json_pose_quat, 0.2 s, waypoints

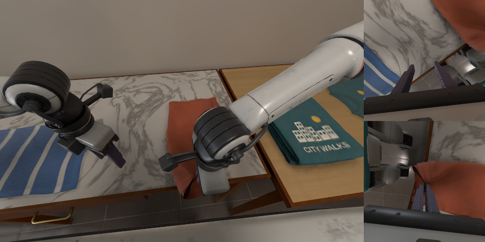R 265 -73 255, 5 -1 -100, 100 4 5, 6. L 330 187 292, 0 0 -100, -47 -88 0, 60. Base. Head -5 52. Camera 145 -7 684, 61 -5 -79, -9 -100 0
{"right": {"position": [0.265, -0.073, 0.255], "rotation": [0.020, 0.694, 0.720, 0.016], "gripper": 0.006}, "left": {"position": [0.330, 0.187, 0.292], "rotation": [0.002, 0.971, -0.241, 0.000], "gripper": 0.060}, "base": [0.000, 0.000, 0.000], "head": [-0.089, 0.906]}

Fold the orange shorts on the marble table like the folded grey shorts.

{"right": {"position": [0.260, -0.073, 0.235], "rotation": [0.025, 0.694, 0.719, 0.026], "gripper": 0.007}, "left": {"position": [0.330, 0.187, 0.293]}, "base": [0.000, 0.000, 0.001], "head": [-0.090, 0.906]}
